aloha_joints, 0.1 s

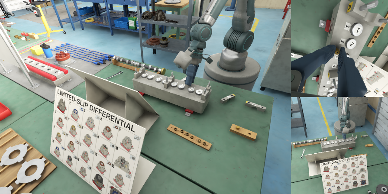R joints 22 6 135 19 22 50, 437 -131 105, 33 0 -94, 94 1 33, 13. Torso joints 83. Base. Camera 1151 114 633, -61 -46 -64, -56 83 -7
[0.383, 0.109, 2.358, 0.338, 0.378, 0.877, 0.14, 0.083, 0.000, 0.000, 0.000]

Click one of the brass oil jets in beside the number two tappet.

[0.382, 0.126, 2.366, 0.358, 0.354, 0.856, 0.09, 0.083, 0.000, 0.000, 0.000]
